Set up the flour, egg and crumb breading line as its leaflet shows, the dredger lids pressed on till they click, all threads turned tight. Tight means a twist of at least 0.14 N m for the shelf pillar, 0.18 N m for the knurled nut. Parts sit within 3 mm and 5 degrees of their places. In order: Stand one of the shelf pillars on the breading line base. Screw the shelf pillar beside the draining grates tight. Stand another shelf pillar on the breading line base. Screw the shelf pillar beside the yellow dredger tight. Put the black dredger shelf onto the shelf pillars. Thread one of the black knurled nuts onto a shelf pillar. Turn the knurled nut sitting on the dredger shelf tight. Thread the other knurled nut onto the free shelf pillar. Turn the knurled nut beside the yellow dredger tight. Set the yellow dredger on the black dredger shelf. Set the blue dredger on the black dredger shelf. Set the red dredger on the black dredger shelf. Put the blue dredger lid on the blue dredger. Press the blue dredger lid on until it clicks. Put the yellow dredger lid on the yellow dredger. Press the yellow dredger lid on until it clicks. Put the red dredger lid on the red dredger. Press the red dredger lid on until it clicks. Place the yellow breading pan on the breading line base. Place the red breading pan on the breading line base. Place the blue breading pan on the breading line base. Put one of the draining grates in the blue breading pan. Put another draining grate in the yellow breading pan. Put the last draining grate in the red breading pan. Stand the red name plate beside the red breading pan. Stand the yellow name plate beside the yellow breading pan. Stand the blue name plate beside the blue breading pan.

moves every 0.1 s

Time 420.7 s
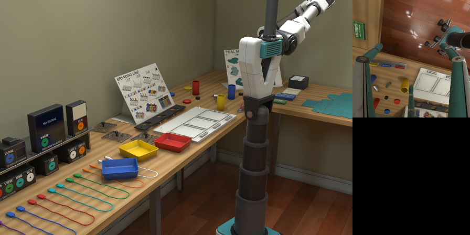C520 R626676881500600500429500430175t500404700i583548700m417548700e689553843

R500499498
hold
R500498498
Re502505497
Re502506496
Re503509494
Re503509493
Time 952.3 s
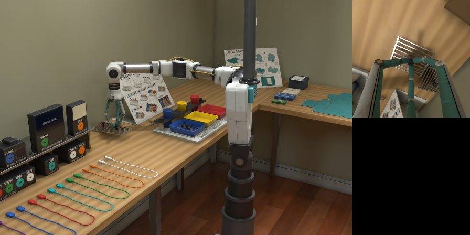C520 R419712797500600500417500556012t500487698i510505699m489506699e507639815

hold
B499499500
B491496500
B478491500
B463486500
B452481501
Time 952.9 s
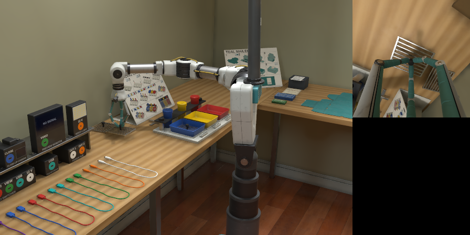C520 R427712797501600500417500556012t500487698i510505699m489506699e516639816

B448480501
B452481501
B461486500
B475491500
hold
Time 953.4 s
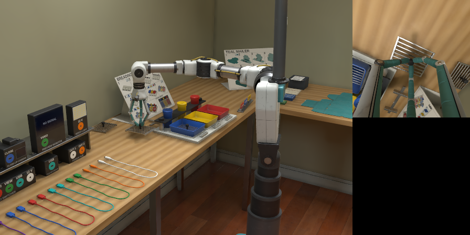C520 R452712800500600500417500556012t500487698i510505699m489506699e539639818

hold
hold
hold
hold
hold
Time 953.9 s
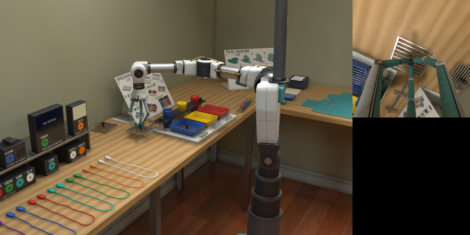C520 R451712799500600500417500556012t500487698i510505699m489506699e539639817

hold
hold
hold
hold
R501483499
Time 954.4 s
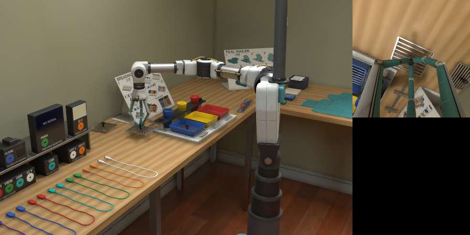C520 R451712799500600500417500556012t500487698i510505699m489506699e539639818

R503467499
R508448502
R518441506t500514495i478488490m520487490
R533444514500501500500
R549454521500502500500
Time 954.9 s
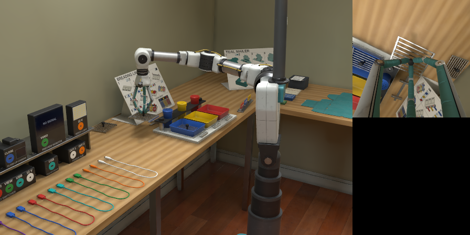C520 R458692802500600500417500556012t500487698i510505699m489506699e543631822

R563471529
R572484533500502499500t500515495m522487490
R576494535500502499500
R578497535500503499500
R578499535
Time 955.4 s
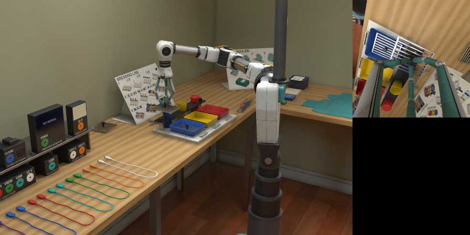C520 R487687817499600501419499559012t500487698i510505699m489506699e568630842

R578498534500502499500
R577498534500502499500t500514495m521487490
R577498534499503499500
R577501535
R575506534500502499500
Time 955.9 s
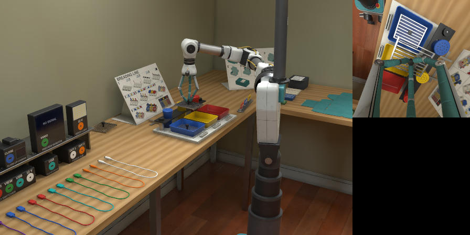C520 R516687831499600500421499561012t500487698i510505699m489506699e601633853

R562521528500502499500
R546536520
R527542511500501499500
R513537504
R504522500
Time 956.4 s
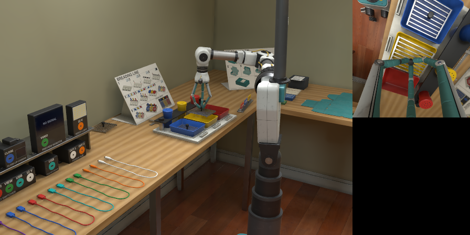C520 R535701840500600500422500563012t500487698i510505699m489505699e622637853

hold
hold
hold
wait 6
Ri478487489
R500498498
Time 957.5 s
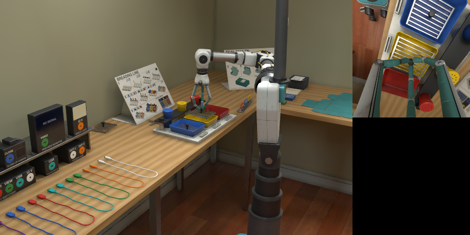C520 R535703840500600500422500563012t500487698i510505699m489505699e622637853

hold
Rm522487490
Rt500516495i477487489m523487489
hold
hold
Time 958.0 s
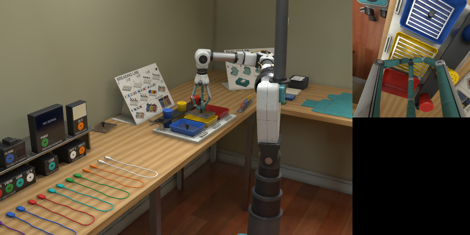C520 R535703840500600500422500563012t500487699i510505698m489505699e622637853

R500500499500499500500
R499503499500497500500t499515495i479487490m522488490
R499507499
R500510499
R500514499t499514495i479488490m520488490
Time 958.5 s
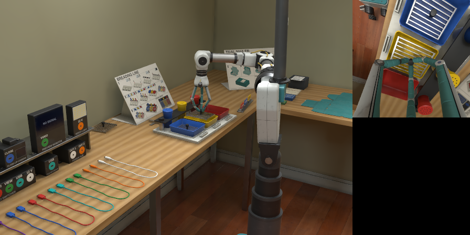C520 R534706840500600500421500561012t500487699i510505698m489505699e622638853

R501517499
R501519498
R501519498
R501517498t499515495i478488489m522487490
R501513499
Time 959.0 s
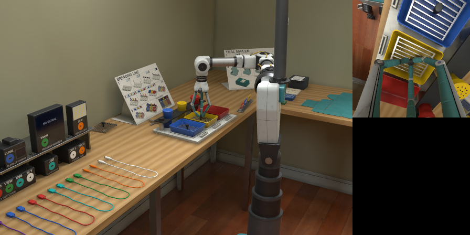C520 R534715840500600500421500561012t500487699i510505698m489505698e622639853

R501507499
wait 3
R500499499t500508498i489494496m511494496
Rt500501500i500500501m500500501
Rt500499500i501500500m499500500
Rt500498500i501501500m499501500
Ri501501499m499501499
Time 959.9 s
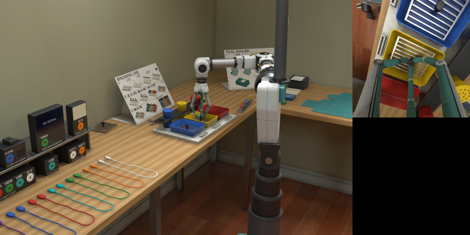C520 R534716840500600500421500561016t500485699i512506699m487506699e622639853

Rt500498500i502501500m498501500
R501499498t500497500i503501500m497501500
Ri504502500m497502500
Rt500498500i503503500
Ri502503500m498502500
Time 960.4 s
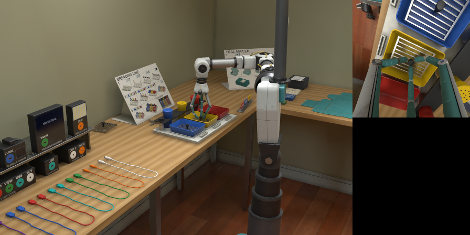C520 R534716840500600500421500561024t500481699i516508699m484508699e622639853

Ri501502501
Rt500499501m499501501
Rt500499500
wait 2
R501487499
R501475499
R500460499
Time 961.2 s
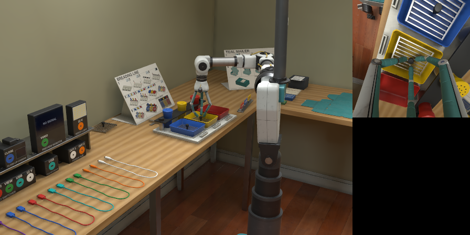C520 R534712840500600500421500561028t500480699i517510700m482510700e622639853

R501453498
R500449498
R501451498t500498501i502501500m498502500
R501458499
R500468499t500498500m499501500
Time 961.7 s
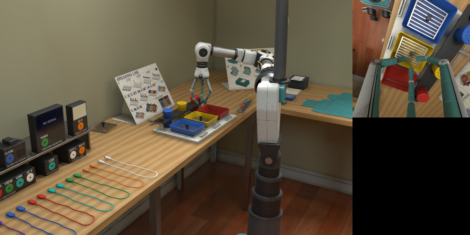C520 R534693840500600500421500561032t500478700i519511700m480511700e621636853

R500481498
Re502494499
hold
hold
hold
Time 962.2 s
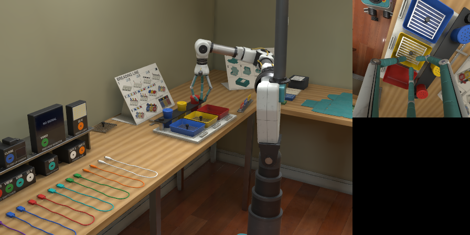C520 R534690840500600500421500561032t500477699i519511700m481511700e620635853

hold
B503498502
B511493509
B523485518
B535478528
B545472535
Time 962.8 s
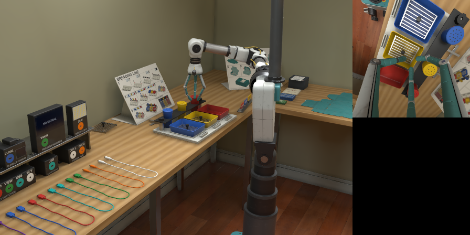C520 R522689843500600500418500557032t500477699i519511700m481511700e607635861

B551469541
R501499500 B555467543
B555468543
B551471540
B544475536
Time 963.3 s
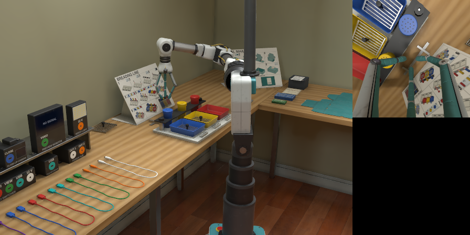C520 R480690853500600500410501544032t500477699i519511700m481511700e562635882

B534480528
B523486519
B510494509
hold
hold
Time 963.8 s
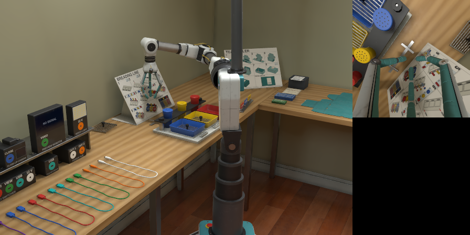C520 R463690853500600500408500539032t500477699i519511700m481511700e542635887

hold
hold
hold
hold
hold
